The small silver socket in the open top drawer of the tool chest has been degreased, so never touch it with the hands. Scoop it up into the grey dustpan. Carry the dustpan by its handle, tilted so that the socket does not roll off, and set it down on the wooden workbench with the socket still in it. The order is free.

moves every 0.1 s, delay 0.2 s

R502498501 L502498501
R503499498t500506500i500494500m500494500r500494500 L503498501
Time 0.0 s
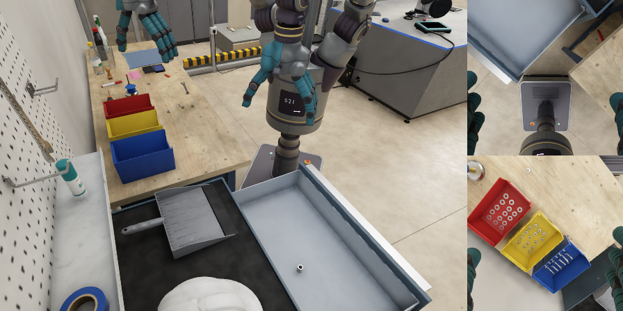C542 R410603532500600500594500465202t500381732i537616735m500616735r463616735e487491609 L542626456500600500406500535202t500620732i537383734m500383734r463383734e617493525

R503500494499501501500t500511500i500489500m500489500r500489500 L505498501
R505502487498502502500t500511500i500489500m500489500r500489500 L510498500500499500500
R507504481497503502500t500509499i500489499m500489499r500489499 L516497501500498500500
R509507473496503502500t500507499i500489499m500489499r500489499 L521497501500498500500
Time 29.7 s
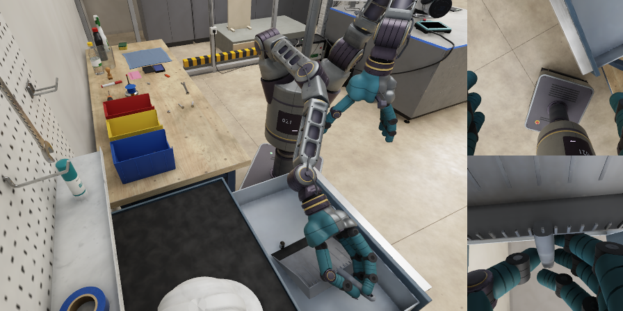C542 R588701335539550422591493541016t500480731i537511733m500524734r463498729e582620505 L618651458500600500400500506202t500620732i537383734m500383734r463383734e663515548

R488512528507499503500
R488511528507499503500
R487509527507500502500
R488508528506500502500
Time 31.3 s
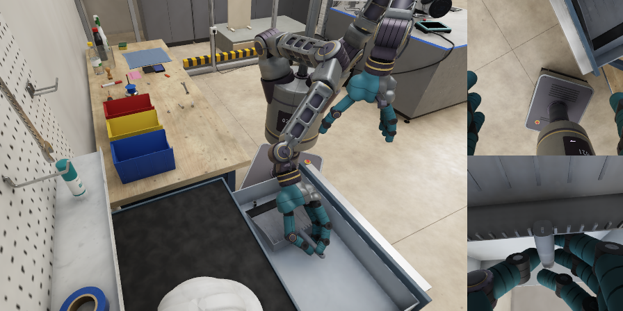C542 R570717376533568434592494539016t500480731i537510733m500524734r463498729e598604513 L618651458500600500400500506202t500620732i537383734m500383734r463383734e663515548

R496498506
R496498506e501504500
R496498507e500504499
R497498507501501499500
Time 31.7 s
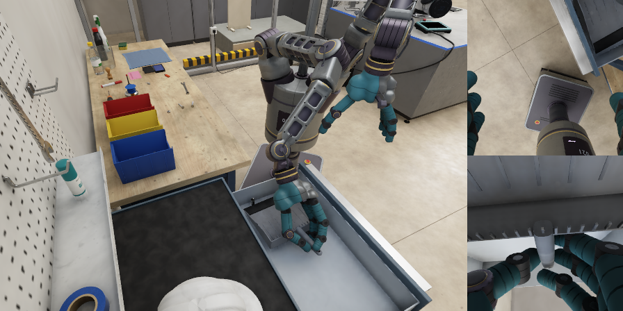C542 R568717378533568435592494539016t500480731i537510733m500524734r463498729e599603514 L618651458500600500400500506202t500620732i537383734m500383734r463383734e663515548

R497498506
R495499507
R494499507
R494499507
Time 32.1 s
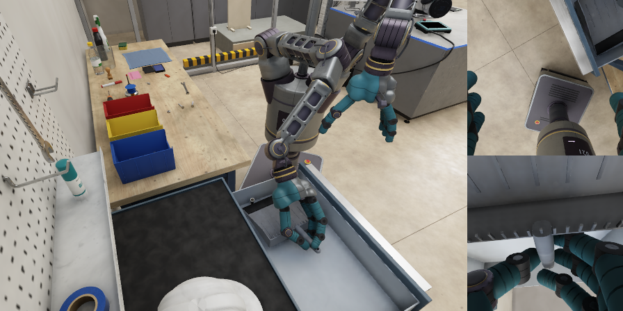C542 R568717380533568435592493539016t500480731i537510733m500524734r463498729e599603514 L618651458500600500400500506202t500620732i537383734m500383734r463383734e663515548

hold
hold
hold
hold
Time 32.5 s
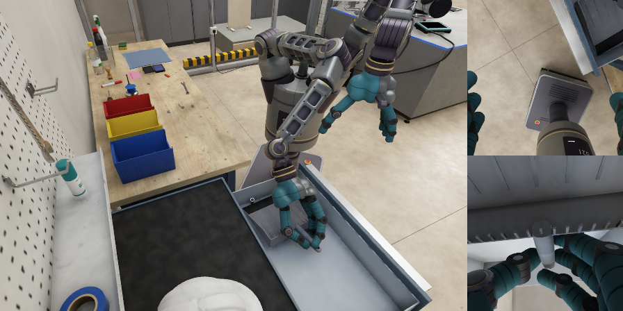C542 R568717380533568434592492539016t500481731i537510733m500525734r463498729e599602514 L618651458500600500400500506202t500620732i537383734m500383734r463383734e663515548

R492500505501501501500
R490501505501502501500
R489501505
R493499503500502500500
R495499502501502500500t500520492i500491497m500473489r500498500
R495499502
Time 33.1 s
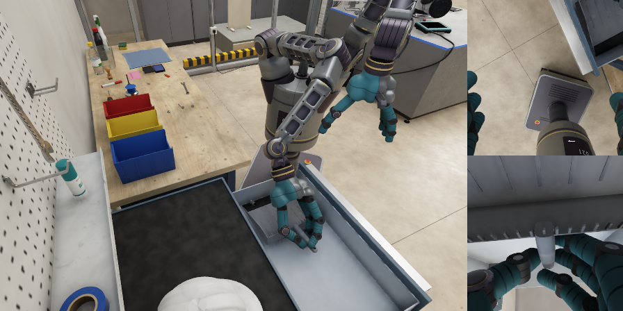C542 R565717381531568434593493536016t500481731i537511733m500525734r463498729e599602514 L617651458500600500400500506202t500620732i537383734m500383734r463383734e663515548

R494499501501502501500
R494499501
R495498502500501500500
hold
